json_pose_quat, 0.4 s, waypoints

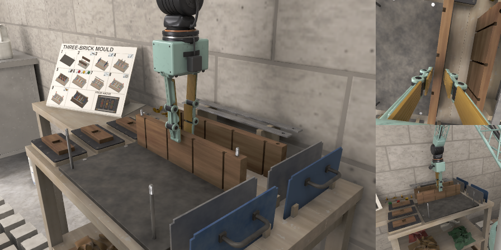R 757 -25 118, 0 0 -100, 99 -10 0, 34. Base. Camera 164 -610 448, 68 65 -35, 69 -73 -2
{"arm": {"position": [0.757, -0.025, 0.118], "rotation": [0.002, -0.742, -0.670, 0.001], "gripper": 0.034}, "base": [0.000, 0.000, 0.000]}

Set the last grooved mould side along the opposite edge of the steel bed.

{"arm": {"position": [0.787, -0.030, 0.185], "rotation": [0.001, -0.739, -0.674, 0.001]}}
